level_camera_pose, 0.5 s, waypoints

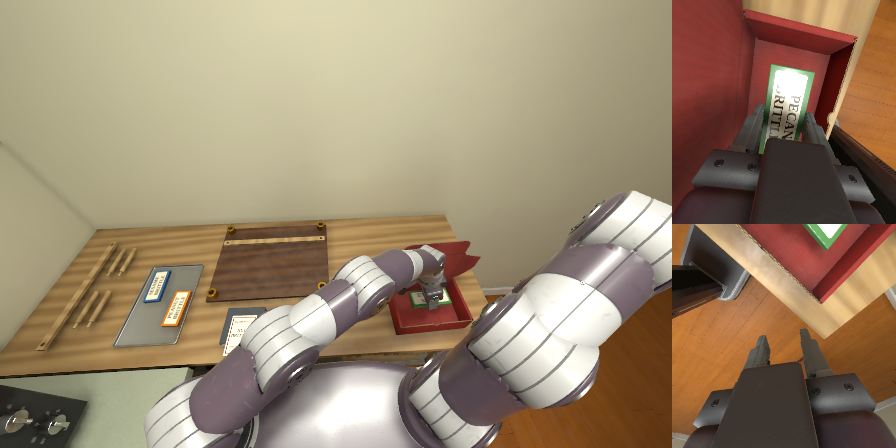R 403 693 227, 0 100 0, 57 0 82, 45. L 296 745 361, 27 96 3, 11 0 -99, 54. Base. Camera 845, 0 74 67, 100 0 0
R601673307500600500557500582045 L574686340527596503511500401054 B500500500

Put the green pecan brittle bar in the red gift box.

L574703340527596503511500401050
